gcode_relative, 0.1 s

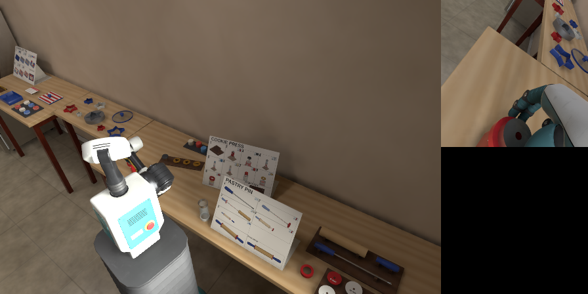R 600 -309 87, 0 0 -100, 100 3 0, 55, tips 15 12 124, 24 82 125, 6 82 125, -10 40 66, -21 39 60. Base. Camera -870 242 1380, 57 -51 -64, -70 -71 -6

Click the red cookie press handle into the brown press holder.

G91 G1 X0.0 Y0.0 Z0.0 A0.0 B0.0 C0.0 S46.9
M100 (thumb) 0.0 0.9 0.0
M100 (index) 0.0 -1.4 0.0
M100 (middle) 0.0 -1.4 0.0
